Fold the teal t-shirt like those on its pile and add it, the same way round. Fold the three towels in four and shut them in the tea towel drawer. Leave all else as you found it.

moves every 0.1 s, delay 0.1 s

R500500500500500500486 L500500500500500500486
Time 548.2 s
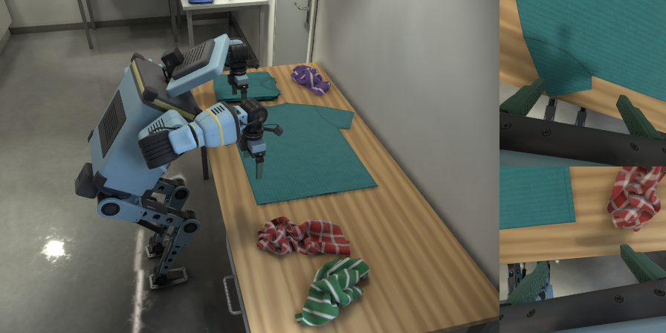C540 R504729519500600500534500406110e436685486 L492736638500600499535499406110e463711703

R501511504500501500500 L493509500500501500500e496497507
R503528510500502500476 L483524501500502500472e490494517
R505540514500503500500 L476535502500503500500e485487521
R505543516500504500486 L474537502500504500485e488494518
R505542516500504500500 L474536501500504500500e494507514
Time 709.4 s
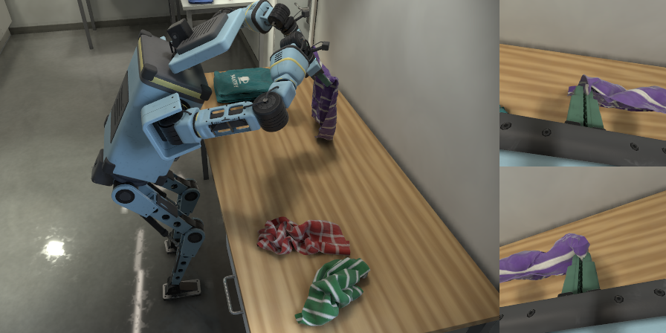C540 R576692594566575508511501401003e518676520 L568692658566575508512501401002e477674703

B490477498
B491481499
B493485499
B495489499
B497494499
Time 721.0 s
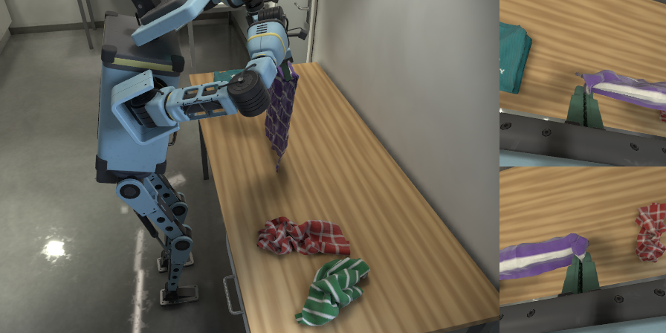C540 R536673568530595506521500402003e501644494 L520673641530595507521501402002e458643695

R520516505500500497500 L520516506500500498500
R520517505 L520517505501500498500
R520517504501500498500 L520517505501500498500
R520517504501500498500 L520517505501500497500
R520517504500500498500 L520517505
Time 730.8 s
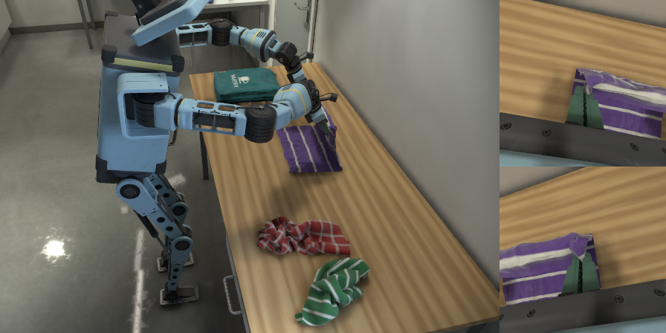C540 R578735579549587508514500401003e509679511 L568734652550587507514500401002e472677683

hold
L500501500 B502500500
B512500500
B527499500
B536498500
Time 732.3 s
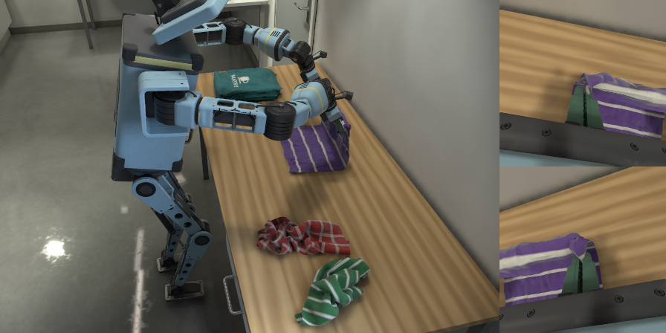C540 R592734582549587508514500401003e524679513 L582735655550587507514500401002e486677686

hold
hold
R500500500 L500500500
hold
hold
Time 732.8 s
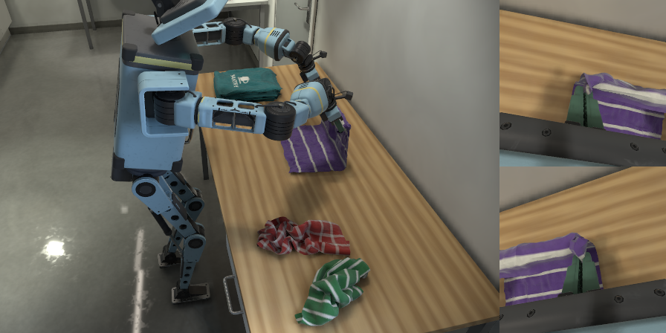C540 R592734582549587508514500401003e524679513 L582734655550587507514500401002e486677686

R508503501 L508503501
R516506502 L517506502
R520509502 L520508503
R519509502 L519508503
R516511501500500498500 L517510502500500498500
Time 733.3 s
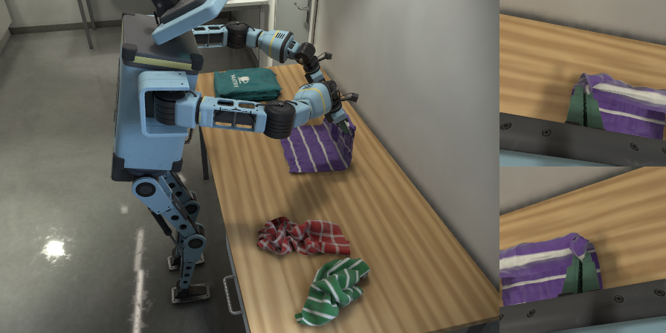C540 R599737583549587507514500401003e524680518 L588737656549587507514500401002e489679680

R514513501500500497500 L515513502501500496500
R512516501501500496500 L513515502501500495500
R511517501501500495500 L511517502501500495500
R509518501500500494500 L510518502501500495500
R509517501500500495500 L509517502501500495500
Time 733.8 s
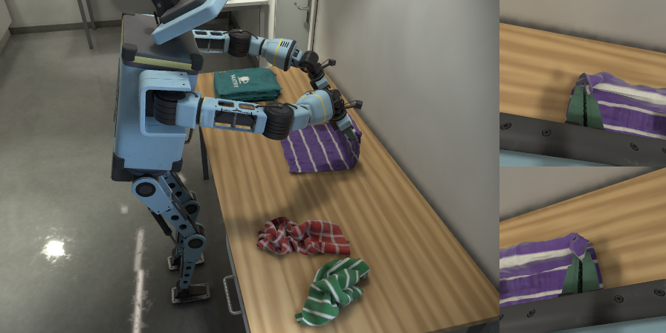C540 R606745583555583508515500401003e524685523 L595745656555583508514500401002e491684671

R506510501500500497500 L505511501
R502504500 L502504501
hold
hold
hold
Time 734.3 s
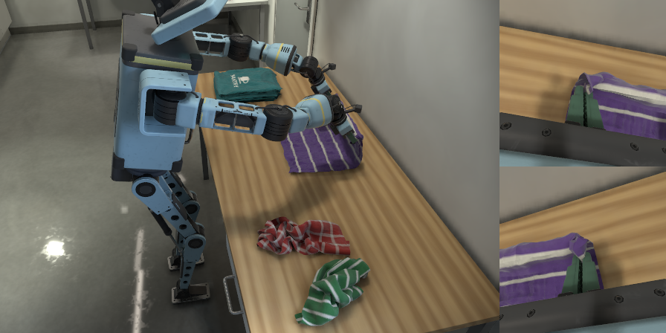C540 R608749583558581508515500401003e523688525 L597749657558581508514500401002e492687668

hold
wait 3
R491501498 L491500499
R481502496e501497480 L481502497
R477503496e501497478 L476503497
R478502496e500498480 L476503496
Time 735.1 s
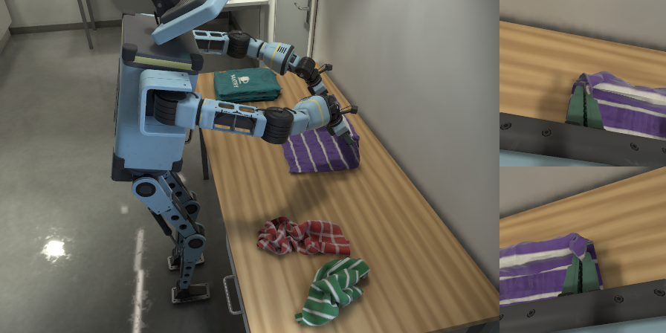C540 R603749583558581508515499401003e523688521 L592749656558581508514500401002e490686674

R478505496501501500500e499501483 L478506496
R479507495 L480507496
R480511496500500500500 L480510497
R481513496 L480512497
R481512497 L481513497
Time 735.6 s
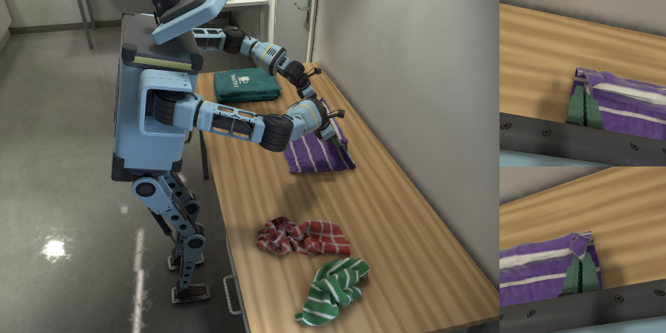C540 R591753581558581509514500401003e522689512 L581753654558581508514500401002e484687686

R481513496 L481513497
R482513496 L481513497
R482513496 L482513497
R482513497e498504494 L482514497
R482514497 L482514497
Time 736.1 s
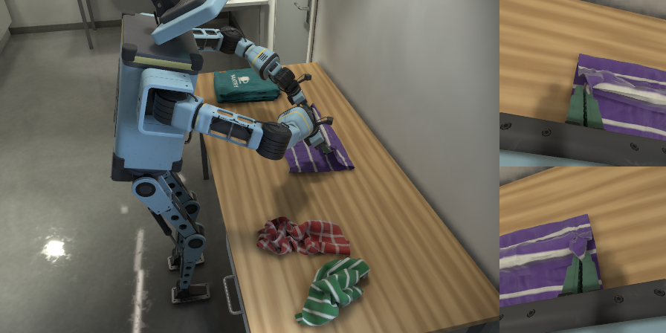C540 R581760579558581509514500401003e520693507 L571760653558581508514499401002e480689691

R482514497 L482514498501499500500
R481514496 L482515497
R482514496 L482515497
R482514496 L482514497
R482514497 L482514497
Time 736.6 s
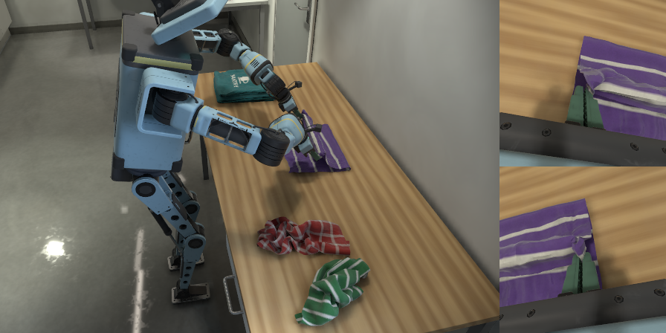C540 R571768578558581509514500401003e518697504 L561767651558581509515500401002e476694695

R482514497500500501500e497505497 L481514497500500501500
R481513496499500504500 L481513497499500504500
R480511496499500506500 L479512496499500506500
R478512495499501507500 L478512496499500508500
R478512495499501508500 L478511496499500508500
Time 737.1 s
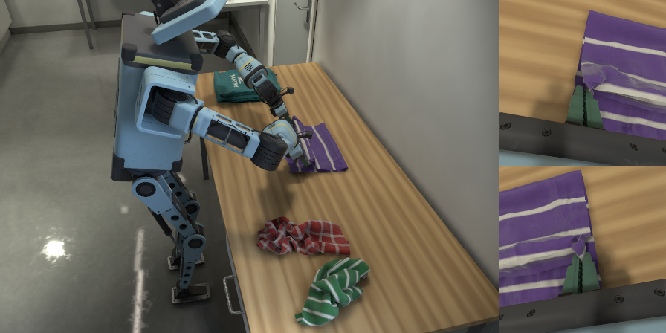C540 R561774577553584508514500401003e517700502 L550774650553584508515500401002e473697697

R479511495498500508500 L478511496499500508500
R480510496498500507500 L479510497499500507500
R487506498 L487506498499500504500
hold
L500501500
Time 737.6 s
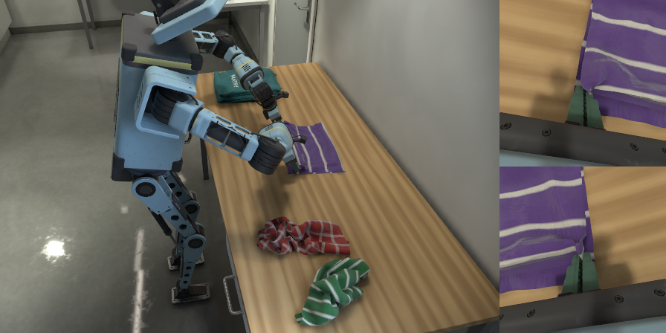C540 R552779575544590506514500401003e515702501 L541779648544590506514500401002e471697699

hold
hold
R499501499500500501500 L500500500500500501500
R497502499499500506500e503495501 L498501499499500505500
R495503498498500510500 L496502498498500510500
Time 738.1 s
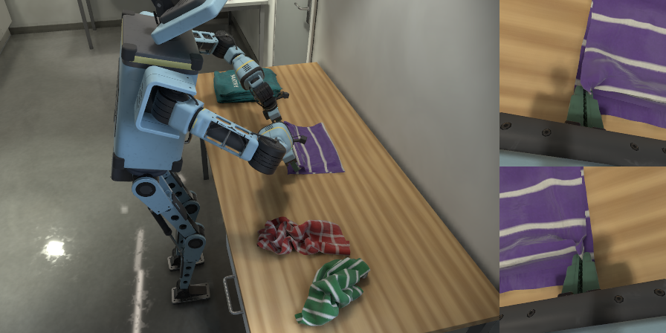C540 R551779575543590506514500401003e515702501 L541779648542590506514500401002e471697699

R494503499498500512500 L495503499498500512500
R494503499498500513500 L496502499498499513500
R494504498498500513500 L495503499498499513500
R494504498498500512500 L495503498498500512500
R495503498498500508500 L496502499498500507500
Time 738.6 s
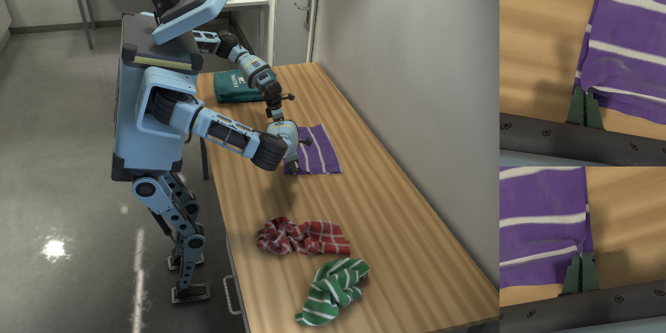C540 R548781574521598504514501401003e517700503 L538781648521598504515500401002e475696695

R498502499
hold
hold
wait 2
R499501500 L501501500
hold
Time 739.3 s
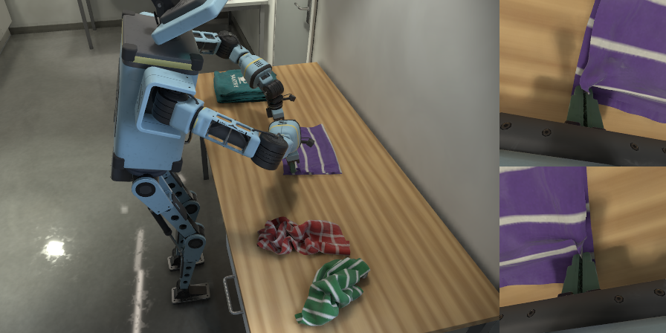C540 R547781574517599503514501401003e517700504 L537781647517599502515500401002e476696694

L500502500
hold
L500501500
L501501500
hold
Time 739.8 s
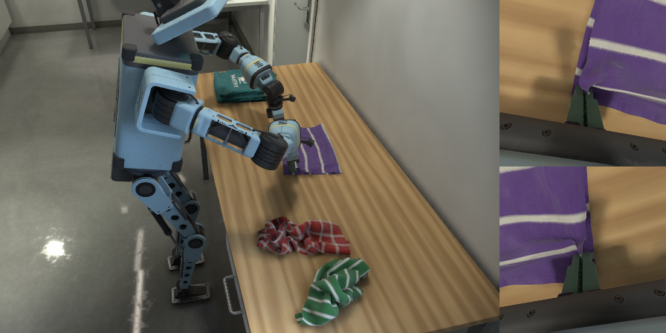C540 R547781574516599503514500401003e517700504 L538782647517599502515500401002e476696694

L500502500
hold
R498501499 L499502500
R496501499 L497501500
R493502498 L493501499
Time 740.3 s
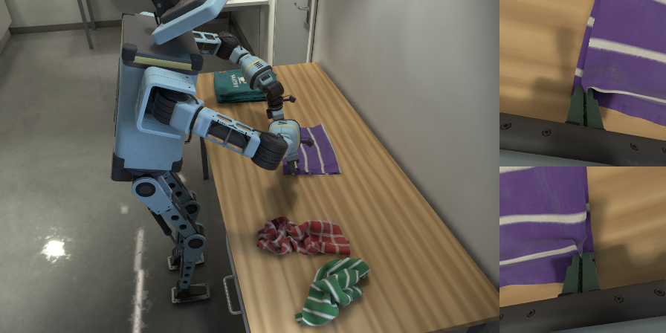C540 R547781574517599503514500401003e517700503 L537783647517599502515500401002e476697694

R490502497 L489502498
R486502496 L485502496
R483502495 L481503495
R481503495 L478504495
R479504495 L475504494
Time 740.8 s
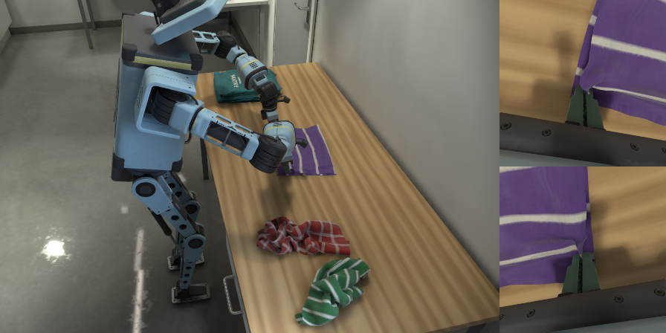C540 R540781573517599503514500401003e516701501 L530783646518598502515500401002e474697697

R476504494 L472505494
R474504493 L470506493
R472504492 L468506493
R471504492 L467507493
R471505492 L467507492
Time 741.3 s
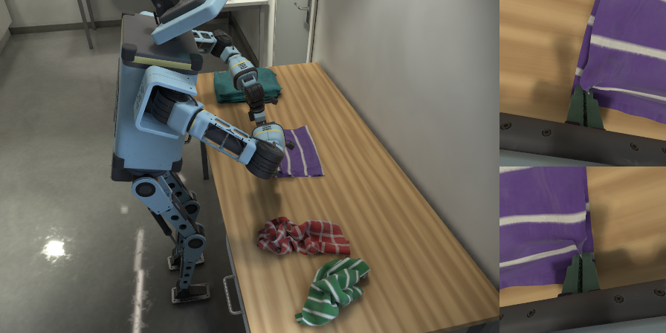C540 R527781570517598503514500401003e514703496 L516783643518598502515499401002e469698701

R471506493 L466508492
R471506492 L466508492
R471506492 L467508493501501502500
R473506493 L469508494
R475506493 L471507494
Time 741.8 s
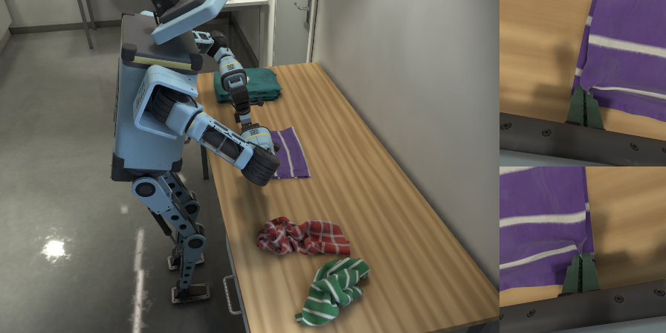C540 R513781567517598503514500401003e511706492 L500782639518598503514500401002e464700705

R477505493 L473507495
R479505494 L476507496
R483505495500500501500 L480506496
R487504496 L484505497
R490504497 L488505498
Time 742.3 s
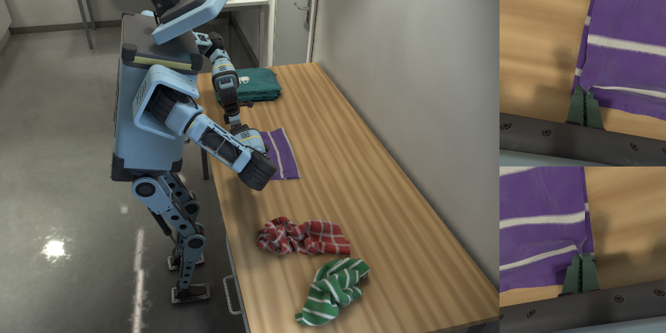C540 R503781565517598503514500401003e508709490 L489782637518598503514500401002e461702706

R493503498 L492504499
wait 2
L498504500
hold
R499503499500500500521 L498504501500500501522
R500501495 L498502505
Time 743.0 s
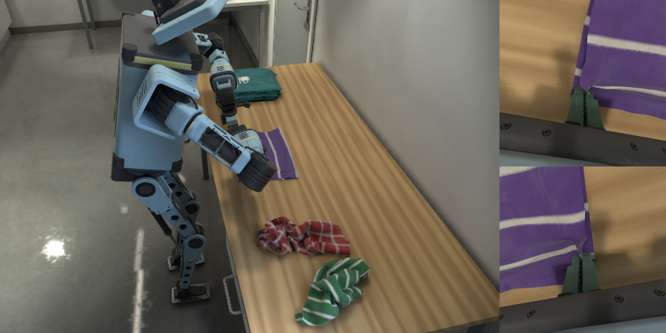C540 R501781564517598503514500401003e507710489 L487782636517598503514500401002e460703706

R501497491500500500529 L497499508500500500530
R502494491 L497495508
R501490493 L498490506
R500487495 L498487504
R500486496 L497486503500500501503
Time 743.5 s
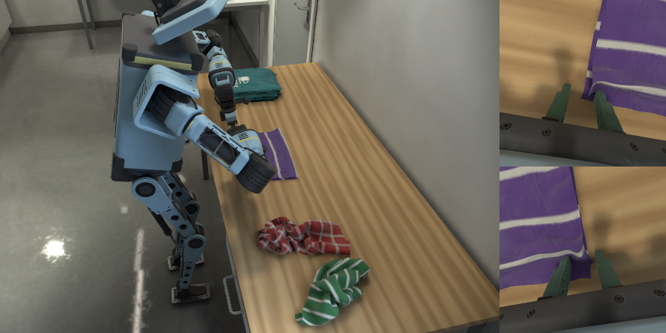C540 R501778560517598503514500401038e507707485 L485779640517598503514500401037e458701709

R499486497 L497486502
R499486497500500500503 L498486501
R499485498e504491499 L498485501
R500485499e505490500 L499485501
R501485500e503492500 L500485501
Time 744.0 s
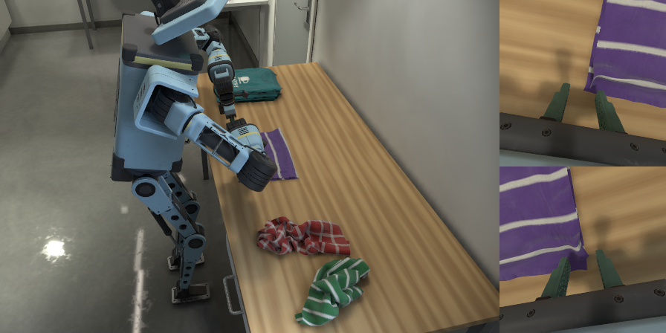C540 R501770559517598503515501401041e507703483 L484771641517599503514500401040e457697712

R501485501 L502485500
R501485501 L502485500
R502486500 L501486500
R502485500 L501485500
R501486500 L501486500
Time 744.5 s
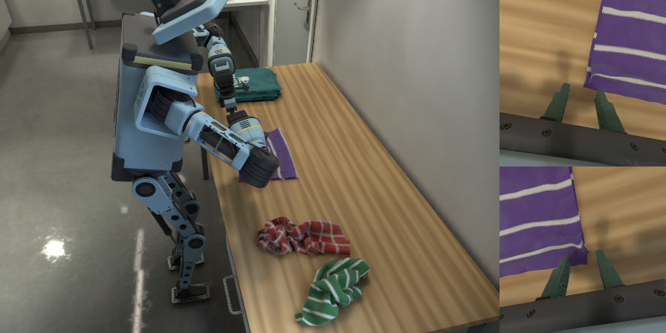C540 R502762559517598503515501401041e509699483 L485763641517599503514500401040e457692713

R501491500 L501491501
hold
hold
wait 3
B498498495
B496494485
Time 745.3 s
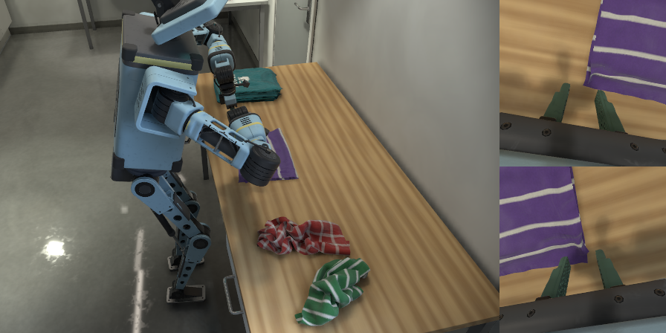C540 R502758559517598503515500401041e510698483 L485759641517599503514500401040e457690714

B494490474
B491487464
L500500498 B488483454
R499500500 B486480445
B484478438
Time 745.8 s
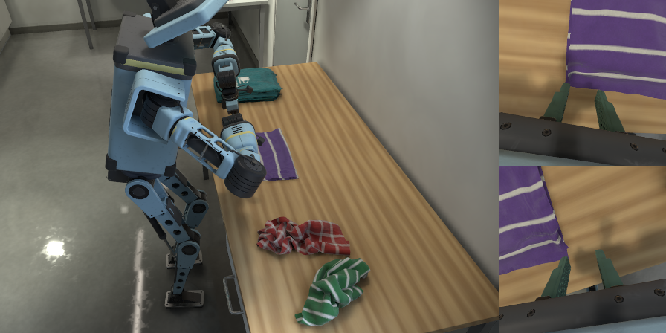C540 R497758544517598501504500400041e496698467 L489760628517599501504500400040e469690702

B482475431
B481474427
B480473423
B479472420
B479471420
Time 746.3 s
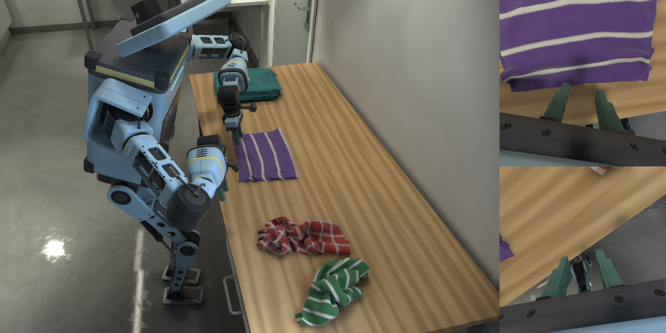C540 R477758511517598497478500402041e456698437 L491760593516599497478500402040e491690671

B480471421
B480472423
B481474427
B482476432
B484479439
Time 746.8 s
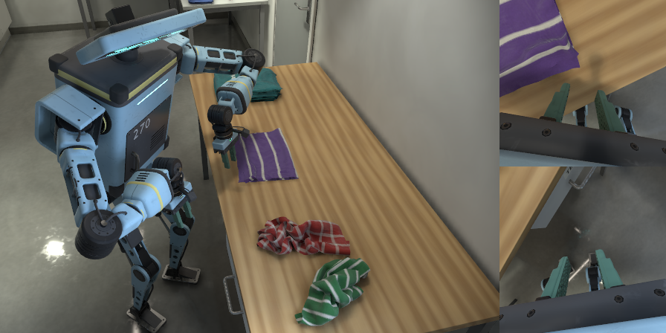C540 R445758481515598492451501413041e404698416 L482760556515599492451500413040e505690630

B486481447
B489484455
B492487465
R501500500500500501500 B494491475
B497494485
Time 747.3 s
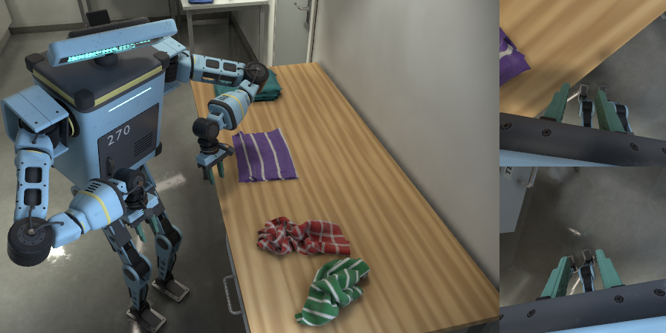C540 R420758467514598489435501424041e368698411 L471759534513599489435501424040e507690602

R501500501
hold
hold
hold
hold
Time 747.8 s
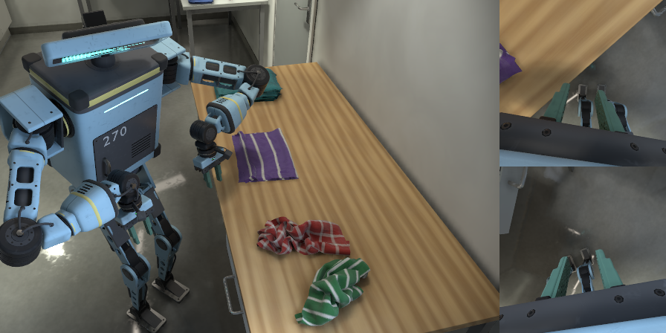C540 R417758466513599489433500426041e363698411 L470760531513599489433500426040e507690598

hold
hold
R507509496505503495500
R513517492509506489503
R515520489511507487500
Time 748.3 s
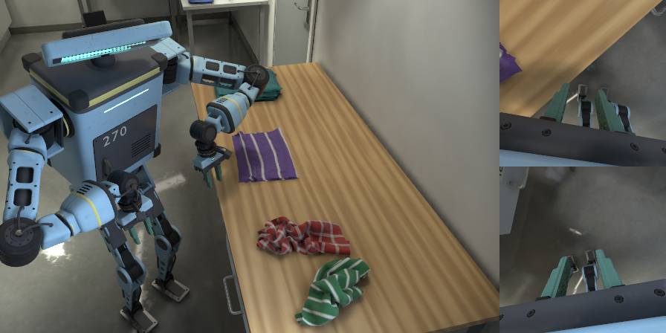C540 R418760465515598491432504427041e361698411 L469760531513599489433500426040e507690598

R515520488511507486500
R516520488511507486500
R516519489511506486500
R516519489511506486500
R516519488511507487503
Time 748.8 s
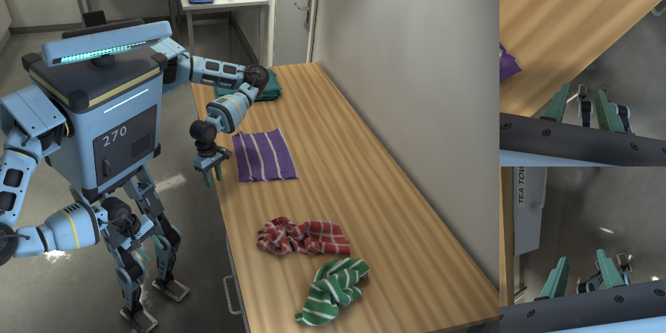C540 R426770459539592506428535439044e345701411 L469760531513599489433500426040e507690598

R515519488511507487500
R515518489511507486500
R515518488511507486500
R515518488511507487500
R515518488511507487500
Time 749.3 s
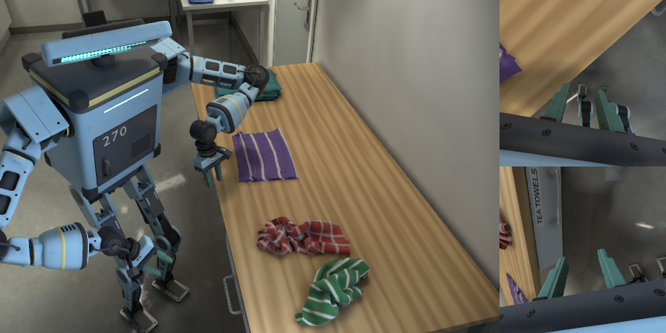C540 R435781452562576516434563458047e337706414 L469760531513599489433500426040e507690598

R515518488511507486503
R515518488511507486500
R514517488511507487500
R514517488511507487500
R513516488510506488500
